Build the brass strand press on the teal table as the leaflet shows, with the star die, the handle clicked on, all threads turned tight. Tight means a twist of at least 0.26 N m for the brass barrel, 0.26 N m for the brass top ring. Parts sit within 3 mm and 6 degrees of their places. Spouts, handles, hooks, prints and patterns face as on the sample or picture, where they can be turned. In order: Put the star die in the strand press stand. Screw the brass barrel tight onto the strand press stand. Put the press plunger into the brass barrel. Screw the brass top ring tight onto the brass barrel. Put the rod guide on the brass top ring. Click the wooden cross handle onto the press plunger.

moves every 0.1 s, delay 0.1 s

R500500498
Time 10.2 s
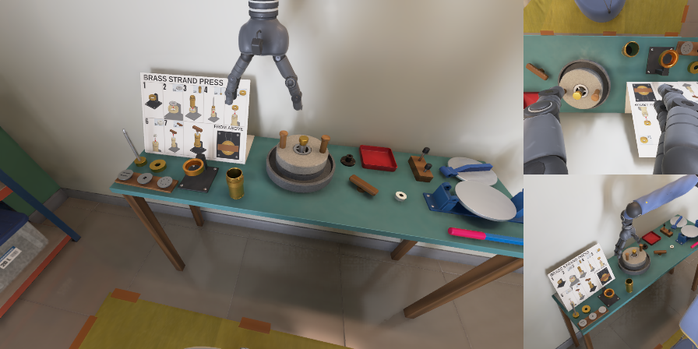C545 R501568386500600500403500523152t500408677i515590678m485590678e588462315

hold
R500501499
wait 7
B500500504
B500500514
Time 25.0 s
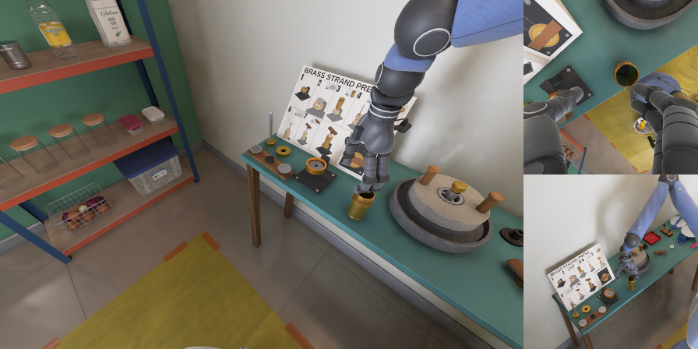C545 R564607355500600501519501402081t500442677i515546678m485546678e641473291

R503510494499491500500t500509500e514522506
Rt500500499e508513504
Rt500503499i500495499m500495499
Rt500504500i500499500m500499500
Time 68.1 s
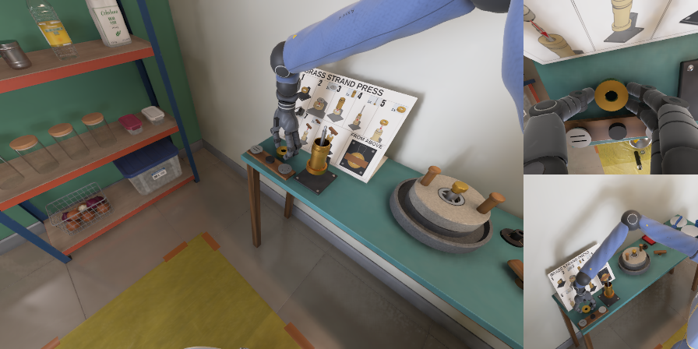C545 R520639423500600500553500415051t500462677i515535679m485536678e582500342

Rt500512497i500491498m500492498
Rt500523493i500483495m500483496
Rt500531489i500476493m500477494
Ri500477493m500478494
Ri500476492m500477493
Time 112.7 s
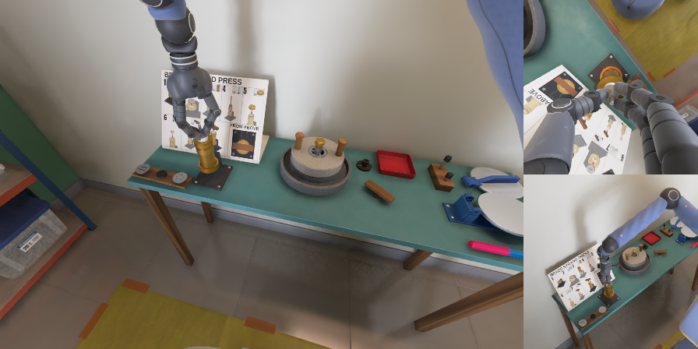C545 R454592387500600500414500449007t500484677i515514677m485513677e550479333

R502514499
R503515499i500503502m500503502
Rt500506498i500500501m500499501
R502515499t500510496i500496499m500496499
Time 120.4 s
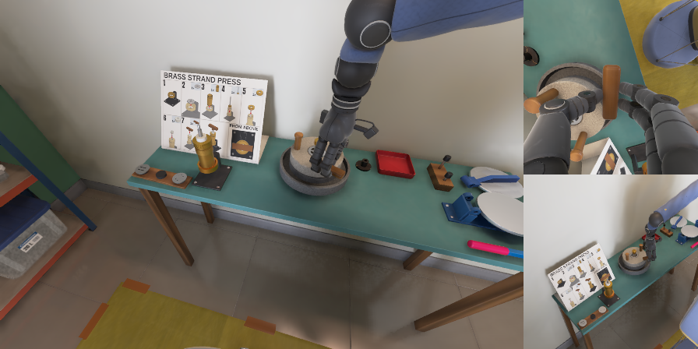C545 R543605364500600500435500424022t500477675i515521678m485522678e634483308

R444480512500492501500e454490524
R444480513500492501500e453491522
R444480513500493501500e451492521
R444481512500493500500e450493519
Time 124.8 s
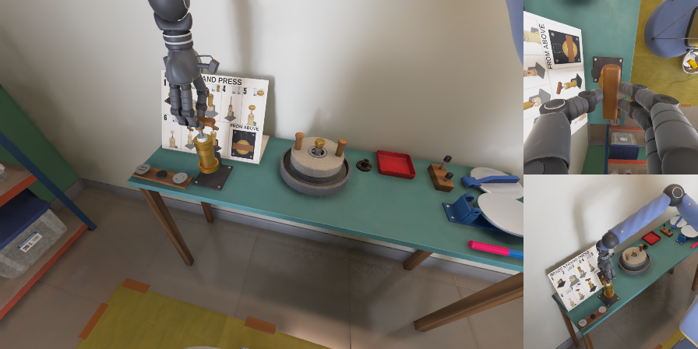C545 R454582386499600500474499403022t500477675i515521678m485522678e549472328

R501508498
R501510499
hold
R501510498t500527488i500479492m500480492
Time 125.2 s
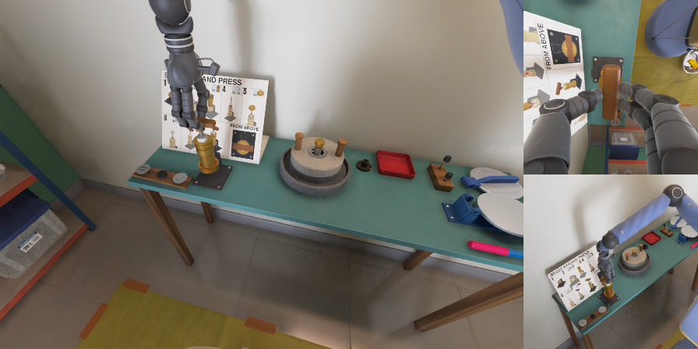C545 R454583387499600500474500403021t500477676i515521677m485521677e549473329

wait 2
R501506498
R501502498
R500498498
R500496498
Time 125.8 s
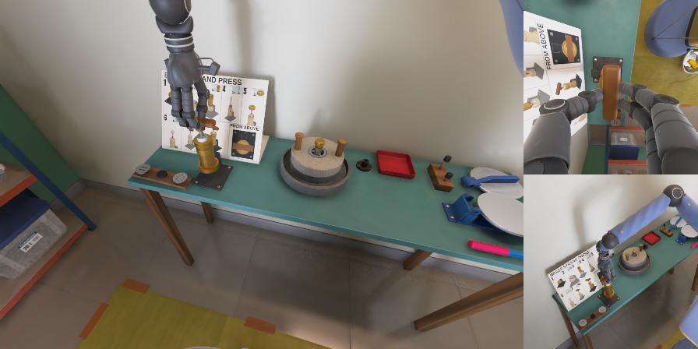C545 R454583387499600499474499403022t500477675i515521677m485521677e549472329

R501495498
hold
hold
hold
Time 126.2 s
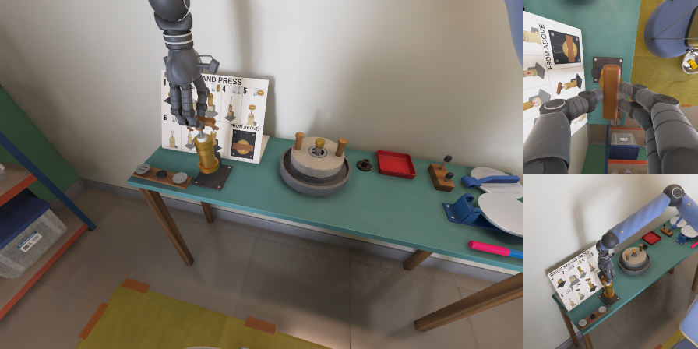C545 R454582386499600499474499403022t500477675i515521677m485522677e549472328

R500502498
R500504498t500521492i500483494m500484495
R501504499t500507498i500494499m500494499
Rt500499500i500501500m500501500
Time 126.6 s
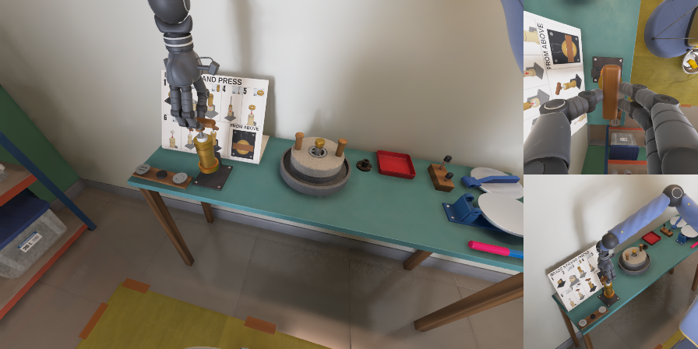C545 R454583386499600499474499403022t500477676i515521678m485522677e549472328

R501502498t500498500i500502500m500502500
Rt500497500i500503500m500503500
Rt500497500i500504500m500504500
R501500499t500490500i500510500m500509500
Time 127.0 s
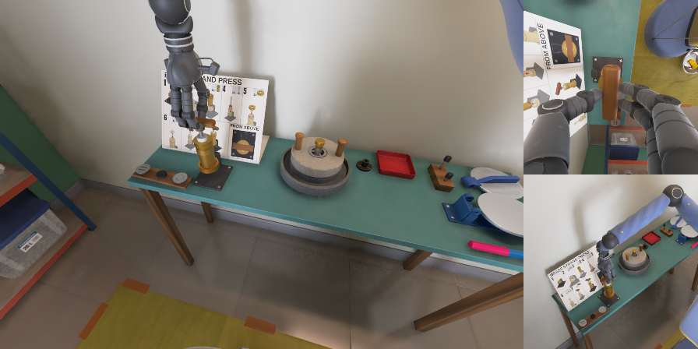C545 R454583386499600500474499403028t500473676i515524678m485525678e549472328

R501493498t500492500e495498498
R501485498m500506500
R500475497i500503500
R500469495
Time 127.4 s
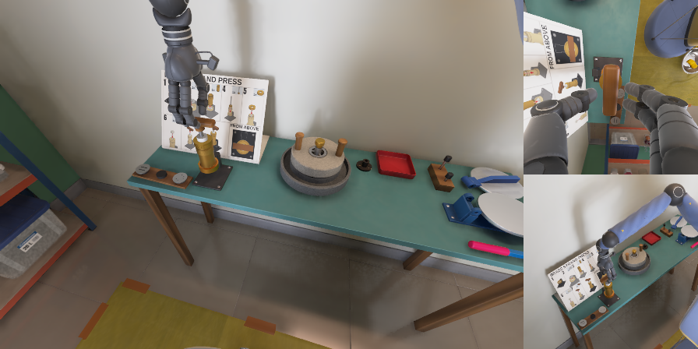C545 R454578386499600500474500403045t500465676i515533678m485533678e549470326

R497469484
R494473472
R493481467
R493489468
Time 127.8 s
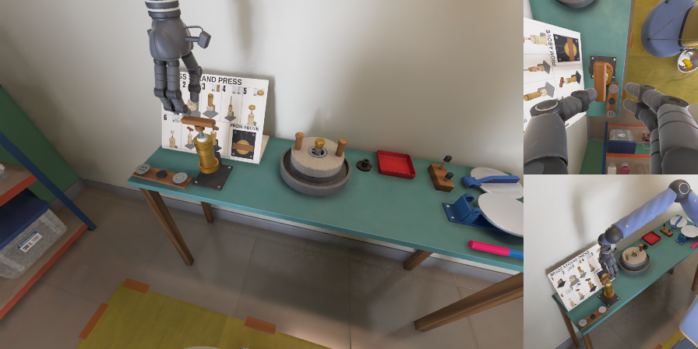C545 R452565379499600500474500403046t500465676i515534678m485533678e549463321

R495495475
R497497484e498498498
R499499491
R500500496
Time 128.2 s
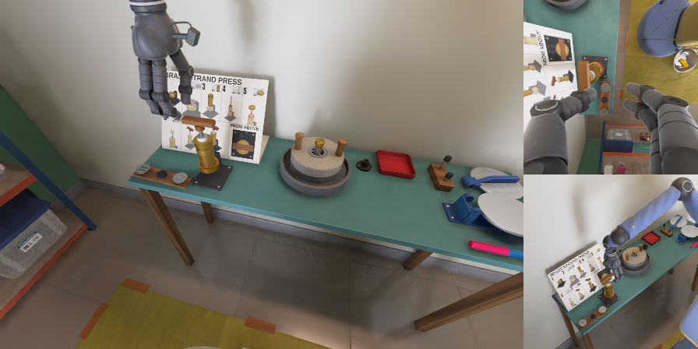C545 R450563370500600500474500403046t500465676i515534678m485533678e550460318

hold
hold
hold
hold
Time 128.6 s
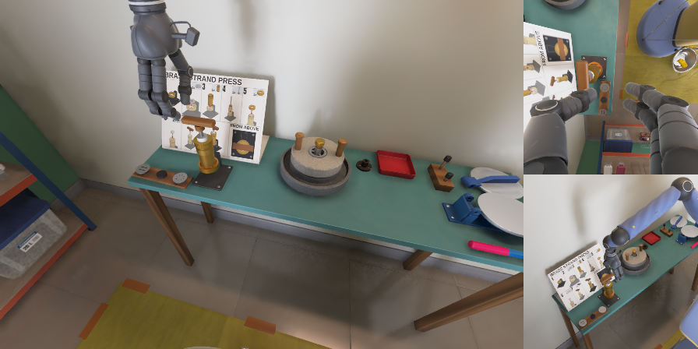C545 R450563370500600500474500403046t500465676i515534678m485533678e550460318

hold
hold
hold
hold
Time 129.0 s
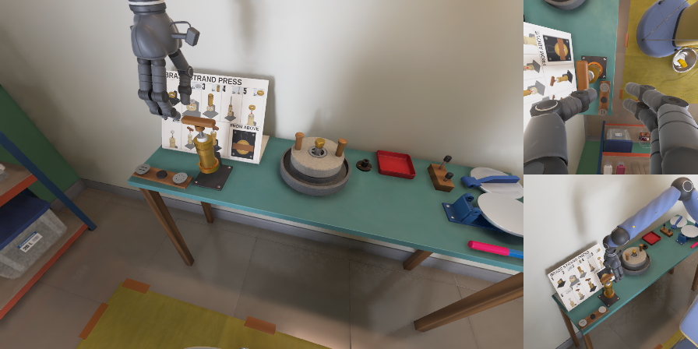C545 R450563370500600500474499403046t500465676i515534678m485533678e550460318

hold
hold
hold
hold
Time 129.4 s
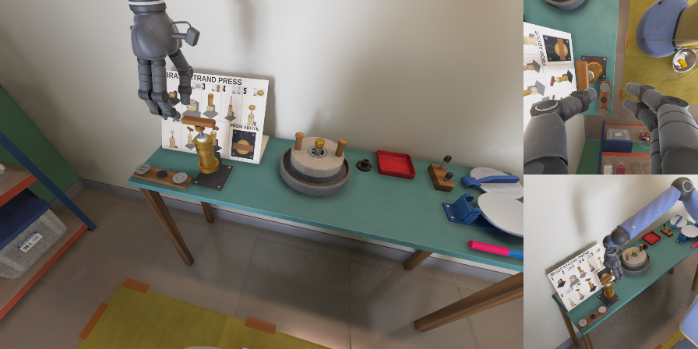C545 R450563370500600500474499403046t500465676i515534678m485533678e550460318

done
